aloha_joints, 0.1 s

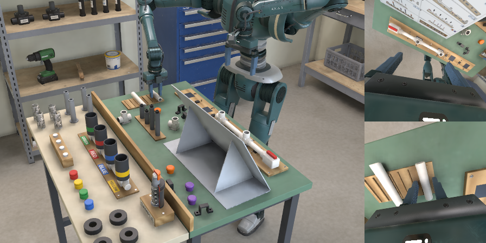R joints 84 56 -124 110 -109 55 -14, 368 -272 27, 0 0 -100, -97 26 0, 36. L joints -34 130 43 118 120 -77 50, 383 242 344, 0 0 -100, 0 -100 0, 110. Torso joints 490. Base. Camera 1554 1146 997, -59 -61 -52, -72 69 1
[-0.601, 2.273, 0.759, 2.053, 2.089, -1.342, 0.875, 1.00, 1.459, 0.969, -2.164, 1.915, -1.908, 0.964, -0.238, 0.33, 0.490, 0.000, 0.000, 0.000]

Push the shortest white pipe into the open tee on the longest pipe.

[-0.601, 2.273, 0.759, 2.053, 2.089, -1.342, 0.875, 1.00, 1.459, 0.970, -2.164, 1.914, -1.908, 0.963, -0.238, 0.00, 0.490, 0.000, 0.000, 0.000]
